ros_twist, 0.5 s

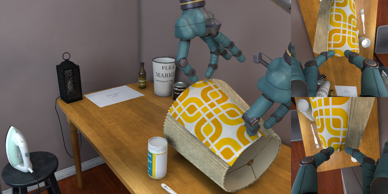R 883 -418 297, 12 33 -93, 99 -12 9, 42, tips 0 -36 232, 37 165 206, 0 34 235, -37 163 208. L 880 -155 395, 15 -13 -98, -98 13 -17, 36, tips 0 34 232, 37 -163 207, 0 -31 235, -37 -164 207. Camera 218 -771 662, 52 77 -38, 83 -56 0

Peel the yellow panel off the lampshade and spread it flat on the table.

right_twist: {linear: {x: 0.006, y: 0.005, z: -0.018}, angular: {x: 0.00, y: 0.09, z: 0.02}}
right_gripper: {position: 0.040}
right_thumb: {thumb_x: 0.000, thumb_y: 0.003, thumb_z: -0.001}
right_index: {index_x: 0.000, index_y: 0.000, index_z: 0.000}
right_middle: {middle_x: 0.000, middle_y: -0.003, middle_z: 0.000}
right_ring: {ring_x: 0.000, ring_y: 0.000, ring_z: 0.000}
left_twist: {linear: {x: 0.000, y: 0.000, z: 0.000}, angular: {x: 0.00, y: 0.00, z: 0.00}}
left_gripper: {position: 0.037}
left_thumb: {thumb_x: 0.000, thumb_y: 0.000, thumb_z: 0.000}
left_index: {index_x: 0.000, index_y: 0.000, index_z: 0.000}
left_middle: {middle_x: 0.000, middle_y: 0.000, middle_z: 0.000}
left_ring: {ring_x: 0.000, ring_y: 0.000, ring_z: 0.000}
